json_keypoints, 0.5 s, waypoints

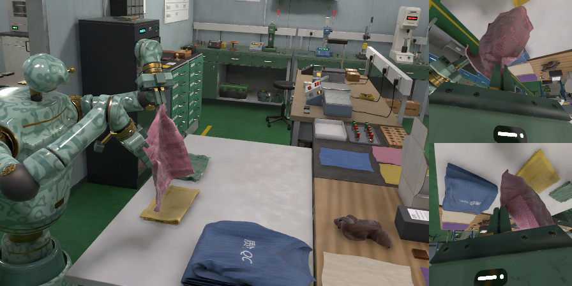R 556 -142 1110, 37 38 -85, -72 70 1, 2. L 535 51 1223, 37 -38 -85, 70 71 -1, 3. Base. Camera 974 -1239 1599, -18 92 -34, 98 21 5
{"right": {"points": [511.9, -188.2, 1211.5, 563.7, -150.0, 1109.6, 547.7, -134.4, 1109.8]}, "left": {"points": [490.6, 95.7, 1325.3, 543.2, 58.7, 1223.3, 527.1, 42.4, 1223.4]}, "base": [0.0, 0.0, 0.000]}

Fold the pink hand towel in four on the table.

{"right": {"points": [502.0, -141.5, 1183.8, 562.9, -102.0, 1087.7, 549.2, -87.5, 1087.1]}, "left": {"points": [500.9, 119.2, 1328.4, 552.5, 81.3, 1226.4, 538.4, 67.1, 1226.5]}, "base": [0.0, 0.1, 0.000]}
